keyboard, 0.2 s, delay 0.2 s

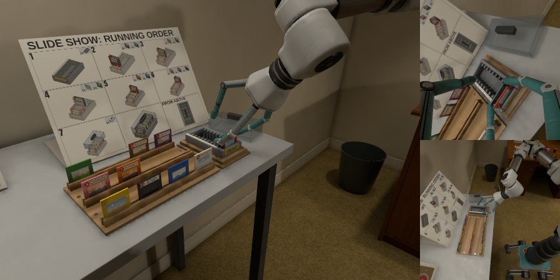R 31 282 619, -48 73 48, 52 68 -51, 61, tips 0 -38 199, 31 19 199, -31 19 199. Base. Camera 350, 0 45 89, 100 0 0

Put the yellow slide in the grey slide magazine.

> z2 middle -1 0 0
